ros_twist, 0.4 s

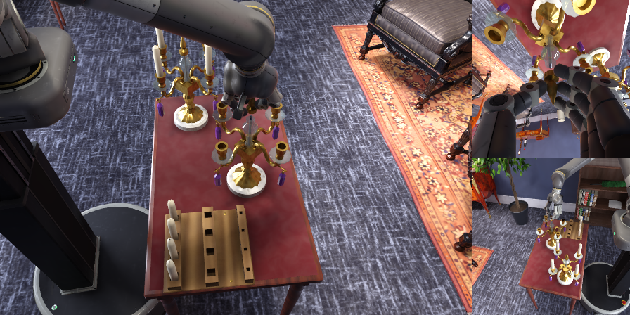R 583 -72 339, 16 40 -90, -87 49 6, 15, tips 0 -18 175, 30 12 177, 0 20 178, -30 15 177. Base. Camera 421 -699 917, 12 62 -78, 98 -17 2

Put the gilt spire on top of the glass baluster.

twist: {linear: {x: -0.003, y: -0.008, z: -0.020}, angular: {x: -0.04, y: 0.06, z: 0.05}}
gripper: {position: 0.000}
thumb: {thumb_x: 0.000, thumb_y: 0.000, thumb_z: 0.000}
index: {index_x: 0.000, index_y: 0.000, index_z: 0.000}
middle: {middle_x: 0.000, middle_y: 0.000, middle_z: 0.000}
ring: {ring_x: 0.000, ring_y: 0.000, ring_z: 0.000}
cmd_vel: {linear: {x: 0.000, y: 0.000}, angular: {z: 0.000}}
